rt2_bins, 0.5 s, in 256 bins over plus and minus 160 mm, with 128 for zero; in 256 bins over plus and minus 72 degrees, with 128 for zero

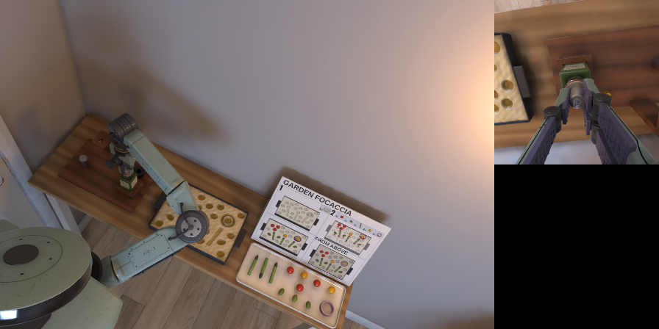R 606 149 165, 0 0 -100, 0 100 0, 15. Base. Camera 95 -355 1397, 54 11 -84, 49 -85 20

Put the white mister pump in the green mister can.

0 128 128 128 128 128 128 194 128 128 128
